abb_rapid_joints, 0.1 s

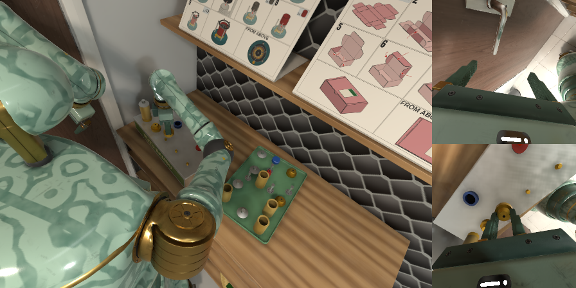R joints 73 1 -58 83 121 -152 -168, 492 14 141, -1 -1 -100, -87 -48 1, 26. L joints 159 20 -131 138 155 -108 103, 310 251 283, 2 67 -74, -25 -72 -65, 110. Torso joints 291. Base. Camera -32 -308 772, 63 15 -76, 32 -94 8
T_ROB_R: MoveAbsJ [73.3,1.3,-58.5,82.8,121.2,-152.0,-168.3], vmax, fine, tool0;
T_ROB_R: g_MoveTo 26.1;
T_ROB_L: MoveAbsJ [158.7,20.4,-131.5,138.1,155.5,-108.1,103.4], vmax, fine, tool0;
T_ROB_L: g_MoveTo 110.0;
Set_torso [291.4];
Set_base [0.0,0.0,0.0];

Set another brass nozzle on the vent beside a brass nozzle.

T_ROB_R: MoveAbsJ [71.0,0.5,-56.6,82.7,119.4,-153.7,-168.1], vmax, fine, tool0;
T_ROB_R: g_MoveTo 0.5;
T_ROB_L: MoveAbsJ [158.6,20.4,-131.5,138.1,155.4,-108.1,103.4], vmax, fine, tool0;
Set_base [0.0,0.1,0.0];
